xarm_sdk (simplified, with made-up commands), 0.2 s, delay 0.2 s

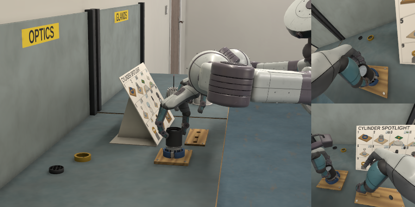R 624 51 143, 0 55 -84, 100 1 1, 48, tips 21 11 153, 21 104 155, 8 55 93. L 627 253 102, 1 1 -100, -72 -69 -1, 53, tips 21 -20 153, 34 -92 155, 9 -94 155. Base. Camera 149 1928 600, 30 -93 -22, -95 -31 1
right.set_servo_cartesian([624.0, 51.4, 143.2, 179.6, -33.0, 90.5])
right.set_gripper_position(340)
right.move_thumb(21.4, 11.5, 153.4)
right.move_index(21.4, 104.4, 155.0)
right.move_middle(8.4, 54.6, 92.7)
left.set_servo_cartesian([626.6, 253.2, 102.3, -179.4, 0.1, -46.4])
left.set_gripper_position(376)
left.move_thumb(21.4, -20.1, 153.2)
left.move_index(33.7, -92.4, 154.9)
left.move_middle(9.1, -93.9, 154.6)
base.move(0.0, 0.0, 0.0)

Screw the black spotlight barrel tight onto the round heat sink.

right.set_servo_cartesian([623.5, 51.8, 143.5, 179.6, -33.0, 90.5])
right.set_gripper_position(344)
right.move_thumb(21.5, 11.0, 153.4)
right.move_index(21.2, 103.9, 155.0)
right.move_middle(8.4, 54.6, 92.8)
left.set_servo_cartesian([625.7, 253.0, 101.9, -180.0, 0.3, -86.2])
left.set_gripper_position(265)
left.move_thumb(22.4, -31.1, 152.2)
left.move_index(32.7, -87.4, 153.9)
left.move_middle(9.1, -87.9, 153.6)
base.move(0.2, -0.1, 0.0)
